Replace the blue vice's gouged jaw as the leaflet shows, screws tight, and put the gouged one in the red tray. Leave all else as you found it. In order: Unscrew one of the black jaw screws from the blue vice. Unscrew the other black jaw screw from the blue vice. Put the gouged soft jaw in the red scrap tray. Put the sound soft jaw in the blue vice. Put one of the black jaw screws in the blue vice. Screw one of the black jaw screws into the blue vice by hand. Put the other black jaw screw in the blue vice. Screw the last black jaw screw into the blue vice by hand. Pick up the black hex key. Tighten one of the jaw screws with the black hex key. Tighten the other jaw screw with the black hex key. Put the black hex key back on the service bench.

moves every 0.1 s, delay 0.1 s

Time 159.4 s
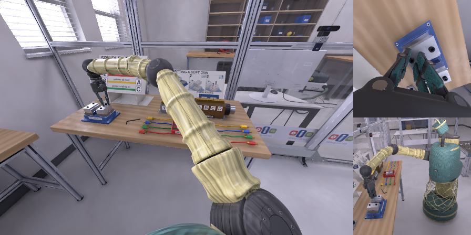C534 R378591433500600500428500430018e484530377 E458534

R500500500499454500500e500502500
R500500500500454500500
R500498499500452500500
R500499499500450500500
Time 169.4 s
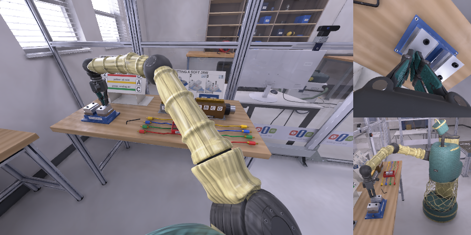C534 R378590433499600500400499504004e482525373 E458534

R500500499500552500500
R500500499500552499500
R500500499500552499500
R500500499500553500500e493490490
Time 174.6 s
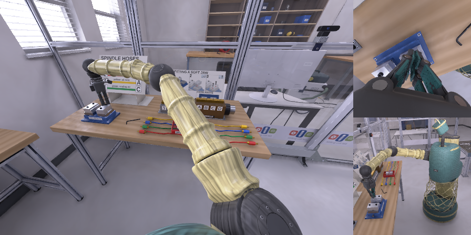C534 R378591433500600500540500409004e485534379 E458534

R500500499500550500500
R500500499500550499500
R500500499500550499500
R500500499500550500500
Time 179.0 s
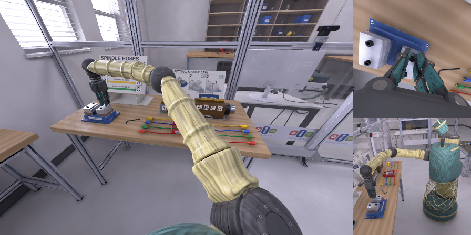C534 R378590433500600500599500512018e486539381 E458534

R500499499500453500500
R500500500500467500482
R500501500500501500500
R500501499500531500500e499494498
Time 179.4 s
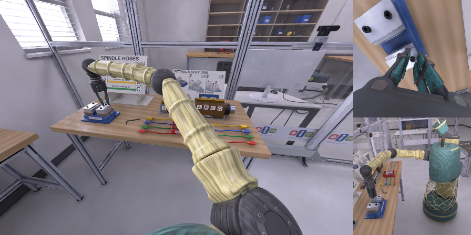C534 R378590433500600500579500562012e487540382 E458534

R500500498500545500500e497485494
R500500499500550500500
R500500499500551500500
R500500499500551500500
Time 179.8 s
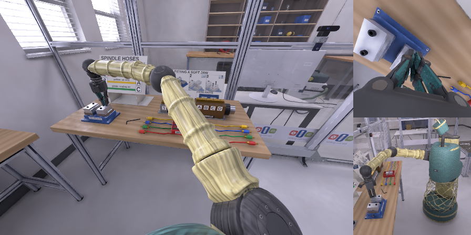C534 R378591433500600500600500498004e486536380 E458534

R500500499500550500500
R500499499500549500500
R500500499500550500500
R500500499500550500500
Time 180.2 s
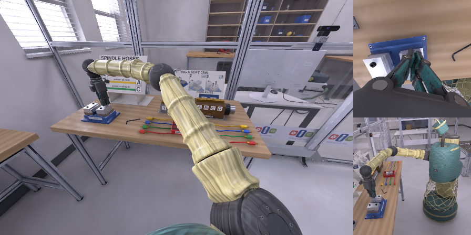C534 R378591433500600500570500429004e485534379 E458534

R500500499500549500500
R500500499500547500500e497491495
R500500499500542500500
R500499499500525500500
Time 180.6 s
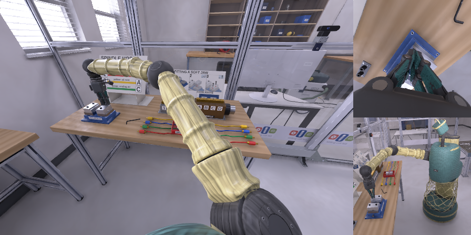C534 R378591433500600500504500400004e484531377 E458534

R500499499500508500500
hold
hold
R500499499500517500500
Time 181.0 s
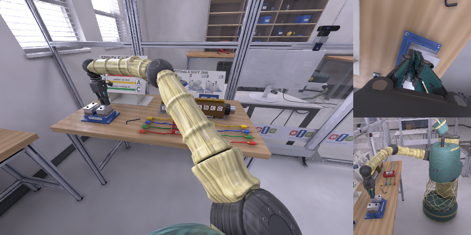C534 R378591433500600500489500401004e484530377 E458534

R500500499500536500500
R500500499500545500500
R500500499500549500500
R500500499500551500500
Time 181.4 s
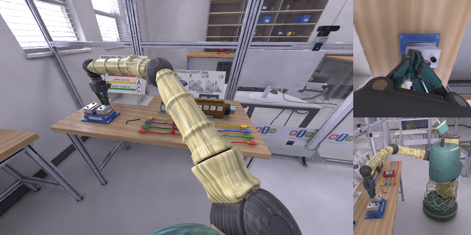C534 R378591433500600500439500421004e483528375 E458534

R500500499500552500500e495489492
R500500499500552500500
R500500499500551499500
R500500499500551499500
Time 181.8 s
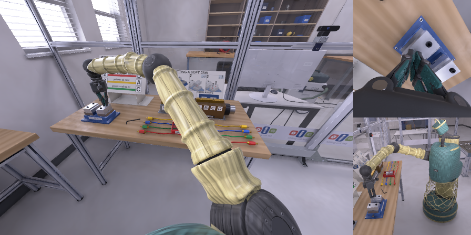C534 R378591433499600500401499489004e481524372 E458534

R500500499500551500500
R500500499500552500500
R500500499500552500500
R500500499500544499500
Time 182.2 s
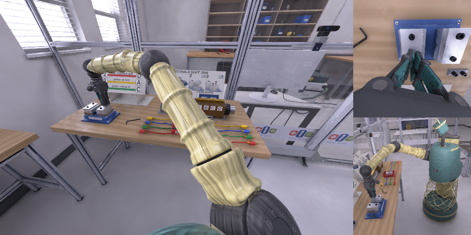C534 R378591433499600500422499562005e479521369 E458534

R500500500500498500500
hold
hold
hold
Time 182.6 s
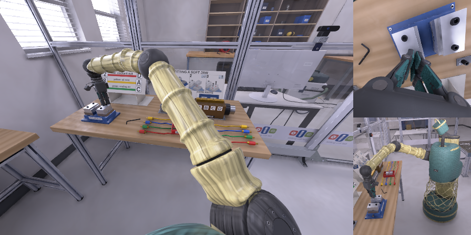C534 R378591433499600500427499568004e480521369 E458534

hold
R500500499500500500512
hold
hold
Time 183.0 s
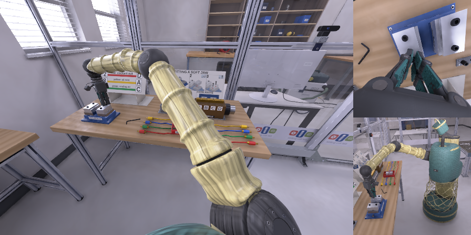C534 R378591433499600500427499568018e480521369 E458534

R500499500
hold
R500497500
R500494500
R501490499500498500500
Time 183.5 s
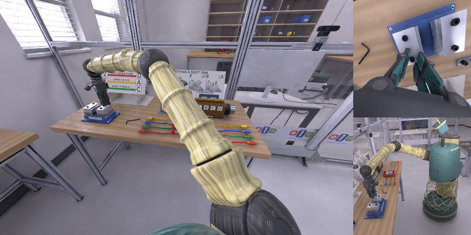C534 R378590433499600500427499568018e480520369 E458534

R503486498500495500500
R508485497500488499500
R513487496500480499500
R520492494500471500500
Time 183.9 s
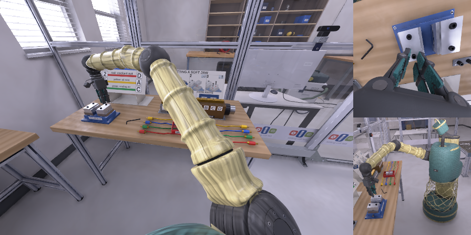C534 R380585432500600500418500558018e484517370 E458534

R526498492500462500500
R529504491500457500500e538491511
R530507490500454500500e540494512
R531509489499453499500e540500514
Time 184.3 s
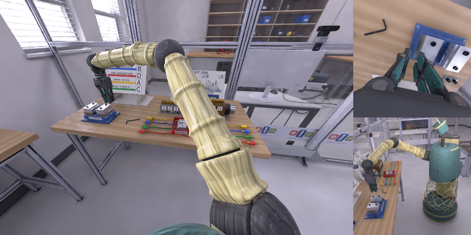C534 R392585429500600501400500502018e501513375 E458534

R531509490499452499500e540503514
R530511491499452500500
R530511490499452500500
R531511490499453499500
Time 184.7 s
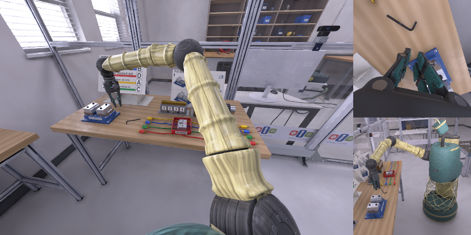C534 R406589424499600501425500433018e519515381 E458534

R531511490499453499500
R529511490499453500500
R527511491499455500500
R523512492499461499500
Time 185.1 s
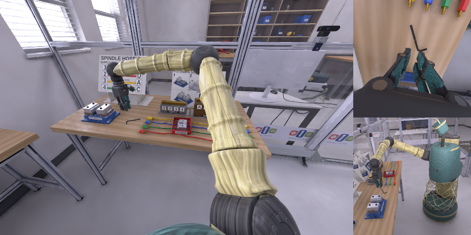C534 R419594420499600500489500401018e535521386 E458534

R518511494500469499500
R511508496500478500500
R507506497499486500500
R503504499499493500500
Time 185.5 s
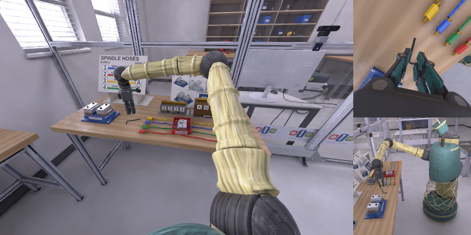C534 R426599418500600500531500405018e542525387 E458534

hold
hold
R498503499500501499497
R497508500
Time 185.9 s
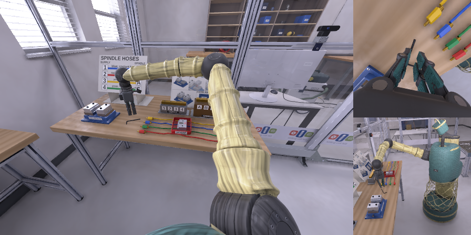C534 R427600418500600499535500406018e541526388 E458534

R496515501501502500500
R496520501
R496522500500502500500
R496520500
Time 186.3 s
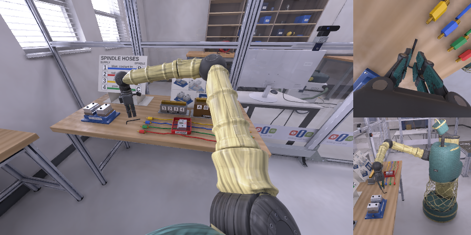C534 R425607418500600500532500405015e539528389 E458534

R498514500
R500508499
R500503499
hold
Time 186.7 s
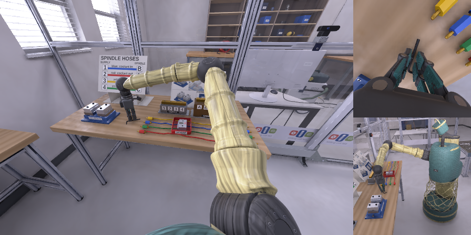C534 R424613418500600500531500405015e538530390 E458534

hold
hold
R499502500
R499504500
R500506499
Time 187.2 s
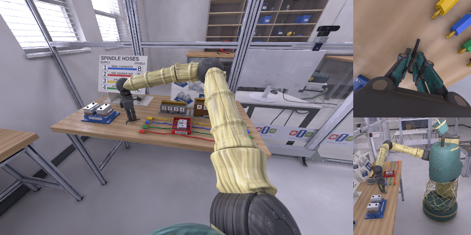C534 R424614419500600500531500405015e538530390 E458534

R500505499
R500499499
hold
R500500500
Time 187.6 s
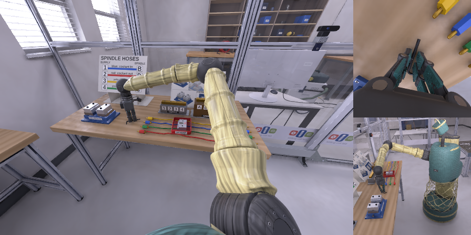C534 R424614418500600500531500405015e538530390 E458534

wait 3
R500501499
R500503499500500500485
hold
R500503500
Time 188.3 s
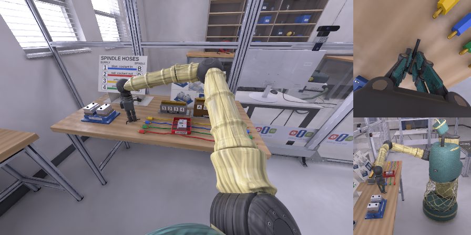C534 R424615418500600500532500405007e538531390 E458534

R500503500
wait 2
R500500500
R499495500
R497487500500501500500
R494479501500502500500
